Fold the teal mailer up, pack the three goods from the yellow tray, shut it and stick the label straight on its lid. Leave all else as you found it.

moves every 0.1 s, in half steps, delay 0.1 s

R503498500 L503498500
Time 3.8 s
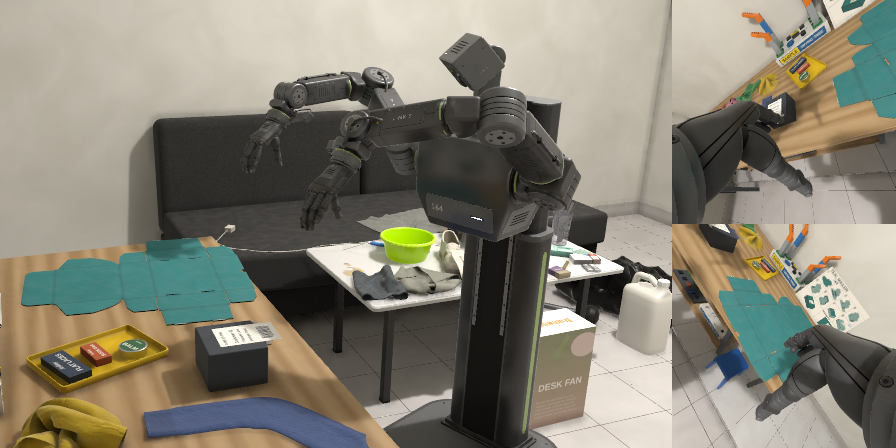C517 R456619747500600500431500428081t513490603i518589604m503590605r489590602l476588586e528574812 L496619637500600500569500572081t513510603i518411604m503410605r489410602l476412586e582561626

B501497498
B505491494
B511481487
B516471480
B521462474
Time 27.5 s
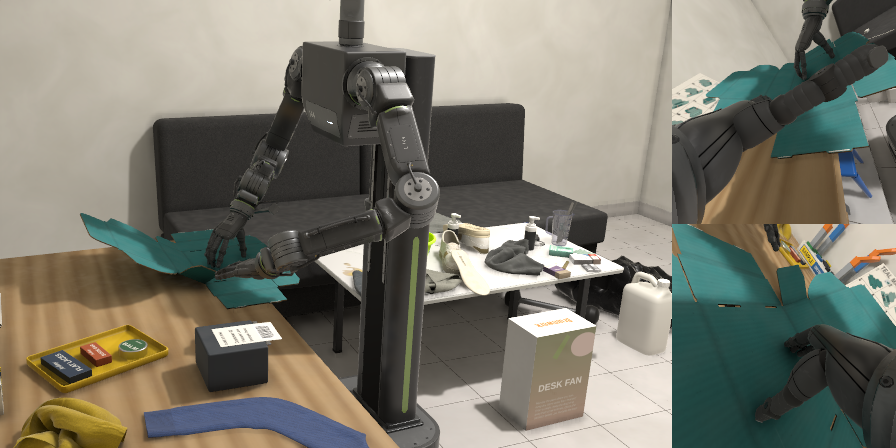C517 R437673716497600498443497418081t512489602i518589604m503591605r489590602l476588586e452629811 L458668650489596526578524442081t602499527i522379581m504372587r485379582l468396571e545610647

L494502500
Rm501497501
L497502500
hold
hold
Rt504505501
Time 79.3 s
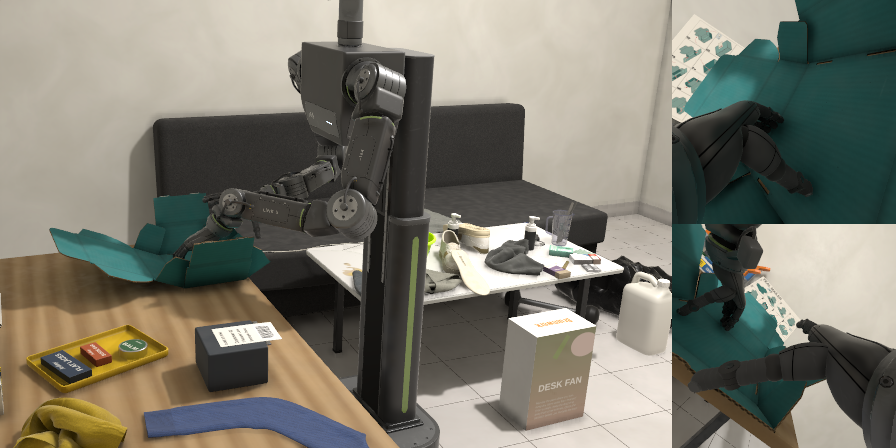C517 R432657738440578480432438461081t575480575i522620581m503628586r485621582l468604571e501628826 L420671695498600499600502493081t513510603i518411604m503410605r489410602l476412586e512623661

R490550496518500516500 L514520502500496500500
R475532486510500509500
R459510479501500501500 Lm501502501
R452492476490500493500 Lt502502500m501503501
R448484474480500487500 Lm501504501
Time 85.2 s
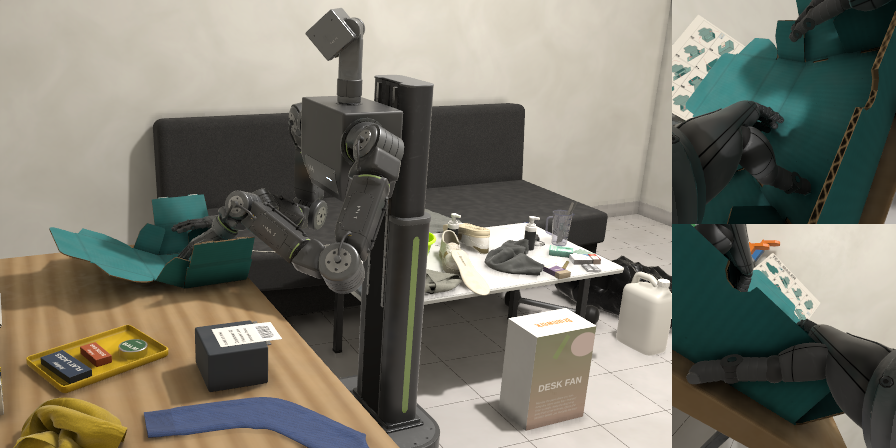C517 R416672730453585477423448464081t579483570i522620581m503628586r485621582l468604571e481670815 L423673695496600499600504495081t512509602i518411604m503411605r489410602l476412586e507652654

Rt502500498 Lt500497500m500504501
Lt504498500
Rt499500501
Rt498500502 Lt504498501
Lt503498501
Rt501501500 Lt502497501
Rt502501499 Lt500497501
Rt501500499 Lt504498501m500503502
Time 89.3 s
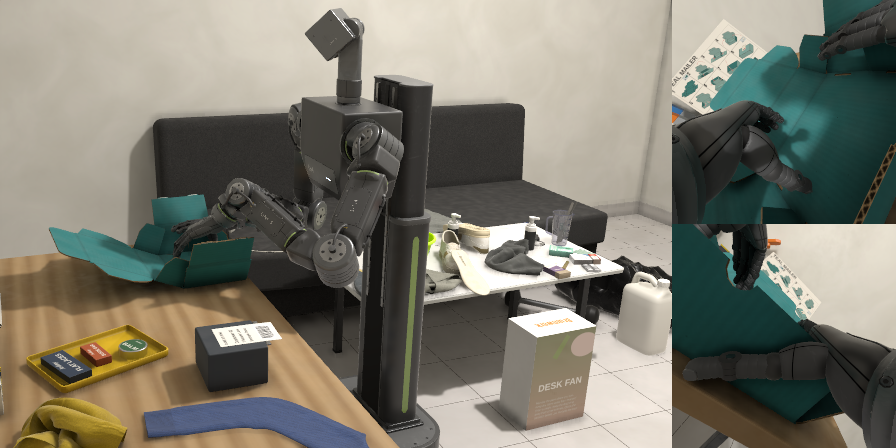C517 R416672730454586477422449463081t581483569i522620581m503628586r485621582l468604571e481670815 L419661692485599500599515507081t512509603i518411604m503412606r489410602l476412586e504644646

L476438481509468541500t501501500
Rt501500499 L476446481512468540500
Rt499500501 L481456483515470540500
L482466484519472542500e525538526
L485470484520472540500e528542531
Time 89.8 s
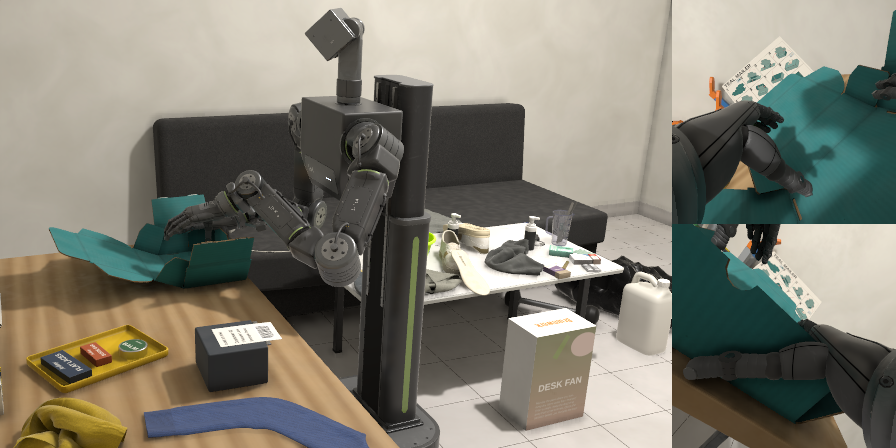C517 R416672730454586478422449463081t581483569i522620581m503628586r485621582l468604571e481670815 L415650689461592501589537527081t513510603i518411604m503411605r489410602l476412586e505645647

Rt501500500 L485474484522472541500
Rt501500499 L485476484523472540500
Rt499499500 L488478486523474540500
Rt496499502 L491480486525474538500
Rt499500501 L497486489527478538500
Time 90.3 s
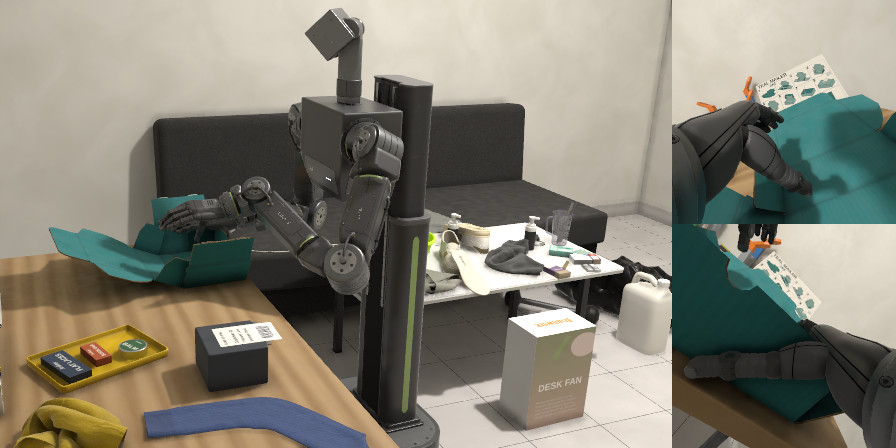C517 R416672730454586478422449463081t581483569i522620581m503628586r485621582l468604571e481670815 L411643686435576504567554551081t513510603i518411604m503411605r489410602l476412586e511655655

Rt502501499 L502490491530480538500
Rt503501497 L507496493532482539500e540538542
Rt500500499 L510498495533484538500
Rt498500502 L511498497535484539500
Rt500500501 L511498497535484539500
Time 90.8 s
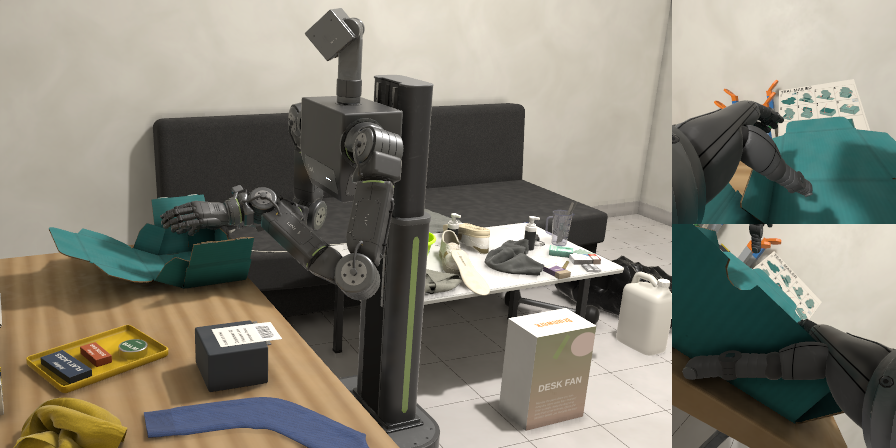C517 R416672730454586478422449463081t581483568i522620581m503628586r485621582l468604571e481671815 L411641685417555508544556570081t513510603i518411604m503411605r489410602l476412586e519662664

Rt502500499 L511500497535484539500
Rt500500499 L511500497533486538500
Rt496500503 L511500497534486536500e529526567
Rt496501503 L511500497534486536500e525524568
Rt501502500 L510500498536484538500e519522571
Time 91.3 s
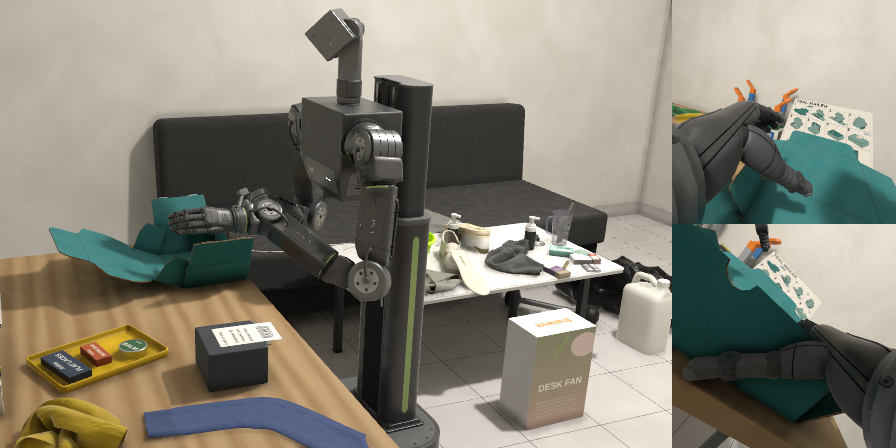C517 R416672730454586478422449463081t581482569i522620581m503628586r485621582l468604571e481671815 L413639684406532509524548584081t513510603i518411604m503411605r489410602l476412586e524668674

Rt505501495 L508500497535484539500
Rt505500495 L507500498535484539500e509516562
Rt502500498 L508500500533486538500
Rt498500503 L510500498534486536500e500510548
Rt496500504 L508500500533486535500e497508545
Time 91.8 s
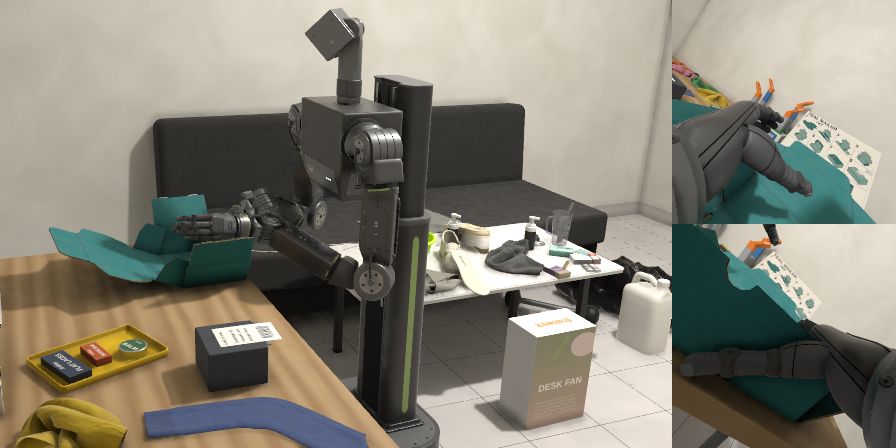C517 R416672730454586478422449463081t584483566i522620581m503628586r485621582l468604571e481671815 L416638684400502503503528596081t513510603i518411604m503411605r489410602l476412586e527672689

Rt498501502 L504498498524490527500
Rt501501499 L501500499515494516500
Rt504501497
Rt503500497
Rt499500500
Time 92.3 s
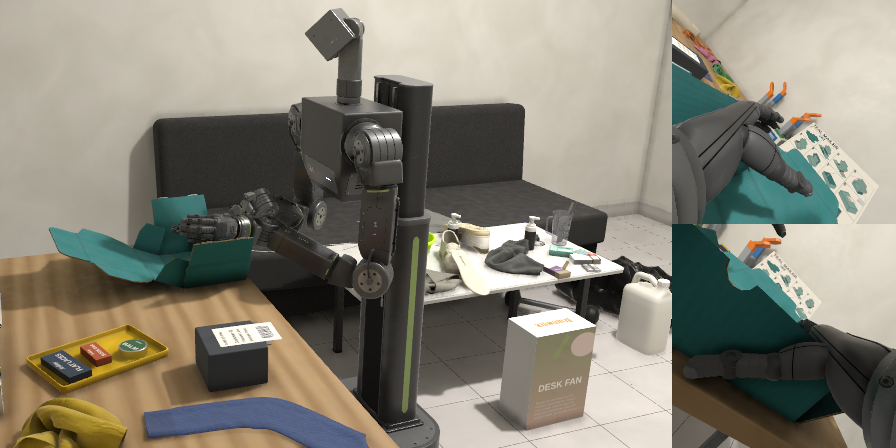C517 R416672730454586478422449463081t583484567i522620581m503628586r485621582l468604571e481671815 L417637684401487497495515599081t513510603i518411604m503411605r489410602l476412586e526672693

Rt496499503
Rt498501502
Rt502501498
Rt504501496 L497502497
Rt503500497 L496504496
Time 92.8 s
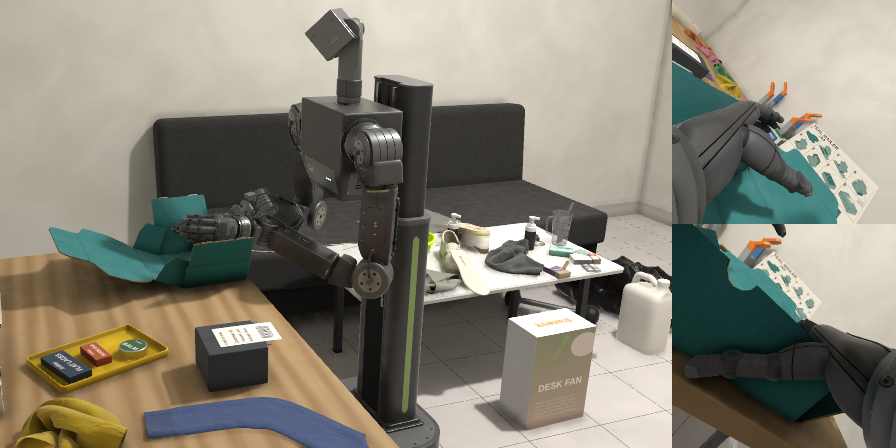C517 R416672730454586478422449463081t582484567i522620581m503628586r485621582l468604571e481671815 L417637684401487497495515599081t513510603i518411604m503411605r489410602l476412586e526672693

Rt500499500 L494504495
Rt497500503 L496504496
Rt497500504
Rt499501502
Rt502501498
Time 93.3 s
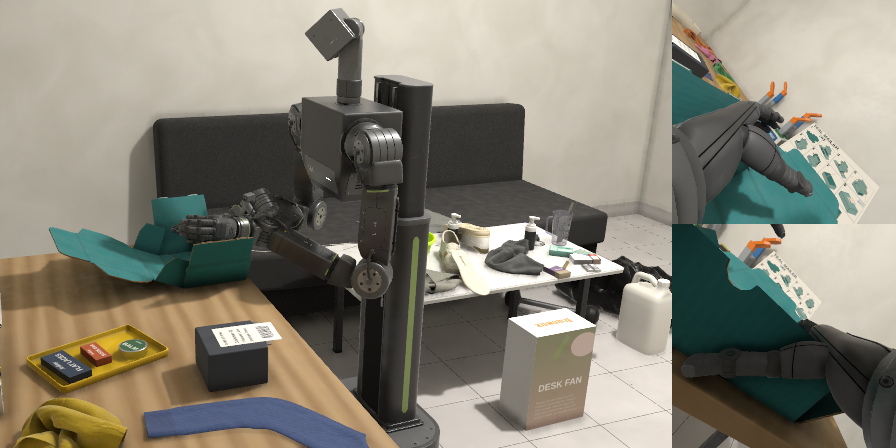C517 R416672730454586478422449463081t583484567i522620581m503628586r485621582l468604571e481671815 L416638684401487497495515599081t513510603i518411604m503411605r489410602l476412586e526672693

hold
Rt501500499
hold
Rt499500502
Rt498500502 Li499502501
Lt509494502i500498500m500498500
Lt535474500i501486493m500489498r500496498
Rt502501499 Lt549449487i503478487m501479495r499486494l497495497
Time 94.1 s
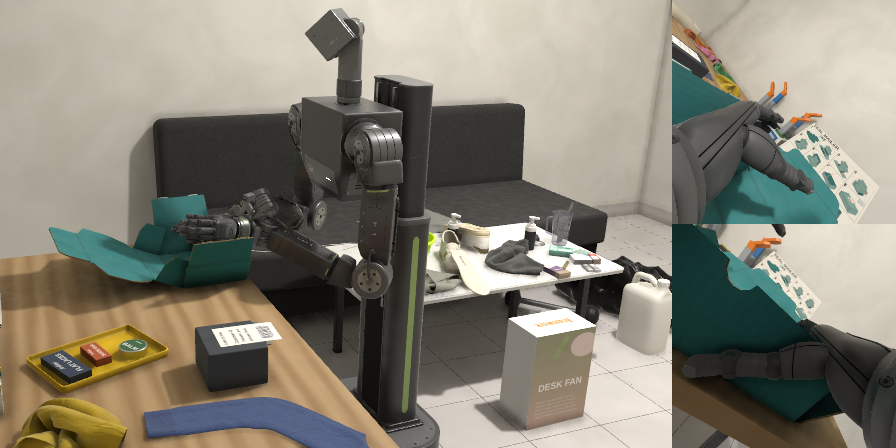C517 R416672730454586478422449463081t583483567i522620581m503628586r485621582l468604571e481671815 L416638684401487497495515599081t519507604i518410604m503409605r489410602l476412586e526672693

Rt503501498 Lt537430469i504475482m501469485r498480490l494490492
Rt501500500 Lt501428461i503480483m501474484r497478486l492489490
Rt496500503 Li502488488m500484488l494490490
Rt495498503 Lt490480486i501495495m500495495r498490491l496495494
Rt498499500 Lt495494495i501500499m500501501
